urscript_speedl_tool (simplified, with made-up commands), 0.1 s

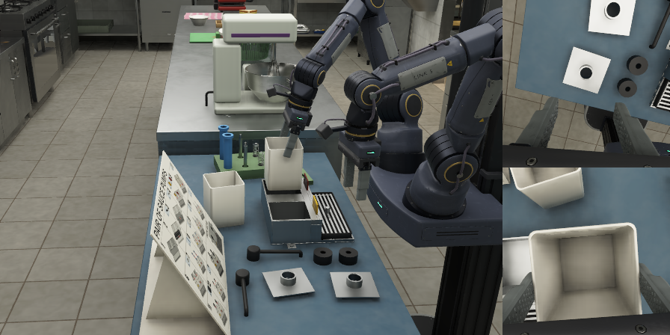R 106 614 1554, -27 96 -2, -9 0 100, 99. L 236 549 1144, 0 100 0, -26 0 97, 58. Base. Camera 820, 1 40 92, 100 -1 0

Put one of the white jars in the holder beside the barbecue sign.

right: speedl(in_tool([-0.009, 0.007, 0.028, 0.00, 0.00, 0.00]), a=5)
right: rq_move(56)
left: speedl(in_tool([0.000, 0.000, 0.000, 0.00, 0.00, 0.00]), a=5)
left: rq_move(120)
set_base([0.000, 0.000, 0.00])
